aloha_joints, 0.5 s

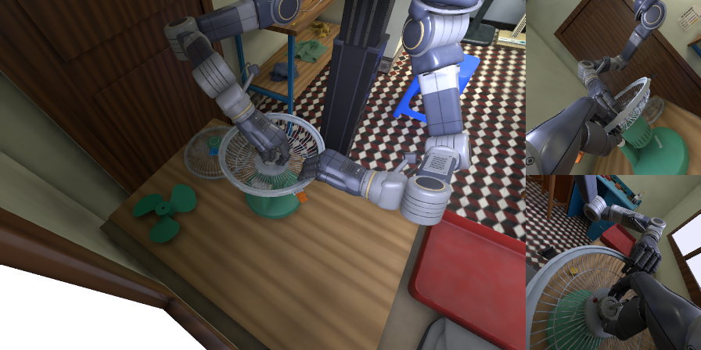R joints 28 85 -81 85 107 -69 -40, 465 -1 198, 0 0 -100, -5 100 0, 37, tips 14 20 124, 24 72 125, 6 72 125, -10 40 60, -21 40 54. L joints 49 45 -50 83 110 -89 -71, 465 114 201, 4 -63 -78, 4 78 -62, 0, tips 16 -37 124, 21 -49 124, 5 -50 124, -12 -52 123, -27 -64 109. Torso joints 567. Base. Camera 788 240 686, -44 -38 -82, -56 82 -8
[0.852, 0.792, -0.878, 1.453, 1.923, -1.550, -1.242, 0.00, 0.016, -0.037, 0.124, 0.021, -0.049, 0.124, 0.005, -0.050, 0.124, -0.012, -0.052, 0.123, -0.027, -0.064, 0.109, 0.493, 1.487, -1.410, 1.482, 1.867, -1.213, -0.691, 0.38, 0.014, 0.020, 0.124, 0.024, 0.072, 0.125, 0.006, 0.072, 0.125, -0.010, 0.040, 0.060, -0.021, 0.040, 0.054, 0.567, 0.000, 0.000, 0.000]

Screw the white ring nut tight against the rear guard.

[0.853, 0.789, -0.878, 1.452, 1.924, -1.550, -1.244, 0.00, 0.015, -0.067, 0.109, 0.019, -0.032, 0.115, 0.005, -0.049, 0.123, -0.012, -0.049, 0.122, -0.028, -0.061, 0.109, 0.554, 1.639, -1.557, 1.825, 1.308, -1.005, 0.571, 0.22, 0.017, 0.041, 0.120, 0.023, 0.061, 0.123, 0.006, 0.061, 0.122, -0.010, 0.042, 0.056, -0.021, 0.041, 0.051, 0.568, 0.000, 0.000, 0.000]
